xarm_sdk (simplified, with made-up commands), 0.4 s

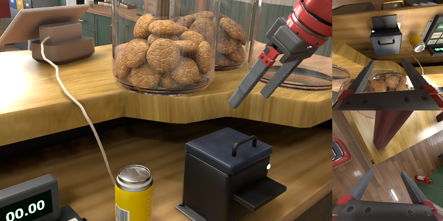R 514 -552 1228, 40 15 -91, 80 -54 26, 80. L 569 110 1089, 52 0 -86, 0 100 0, 80. Camera 250 595 1277, 69 -62 -37, -66 -75 4
right.set_servo_cartesian([514.3, -552.0, 1228.4, 163.8, -19.6, 61.8])
right.set_gripper_position(850)
left.set_servo_cartesian([569.0, 110.3, 1088.7, 179.8, 31.2, 180.0])
left.set_gripper_position(850)

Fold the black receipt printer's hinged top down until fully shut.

finish()
